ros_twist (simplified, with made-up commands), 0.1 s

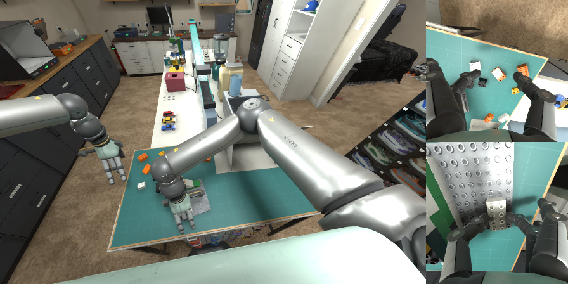R 328 86 43, -3 0 -100, -98 -17 3, 24, tips 0 -21 144, 23 78 145, 0 21 146, -23 79 145. L 544 352 140, 0 0 -100, 99 17 0, 60, tips 0 39 145, 23 -101 131, 0 -38 146, -23 -101 130. Base. Camera 132 -9 697, 64 -10 -76, -15 -99 0

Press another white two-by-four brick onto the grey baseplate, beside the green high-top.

right_twist: {linear: {x: 0.000, y: -0.001, z: -0.034}, angular: {x: 0.00, y: 0.00, z: 0.00}}
right_gripper: {position: 0.009}
right_thumb: {thumb_x: 0.000, thumb_y: 0.000, thumb_z: 0.000}
right_index: {index_x: 0.000, index_y: 0.000, index_z: 0.000}
right_middle: {middle_x: 0.000, middle_y: 0.000, middle_z: 0.000}
right_ring: {ring_x: 0.000, ring_y: 0.000, ring_z: 0.000}
left_twist: {linear: {x: 0.000, y: 0.000, z: 0.000}, angular: {x: 0.00, y: 0.00, z: 0.00}}
left_gripper: {position: 0.060}
left_thumb: {thumb_x: 0.000, thumb_y: 0.000, thumb_z: 0.000}
left_index: {index_x: 0.000, index_y: 0.000, index_z: 0.000}
left_middle: {middle_x: 0.000, middle_y: 0.000, middle_z: 0.000}
left_ring: {ring_x: 0.000, ring_y: 0.000, ring_z: 0.000}
cmd_vel: {linear: {x: 0.000, y: 0.000}, angular: {z: 0.00}}
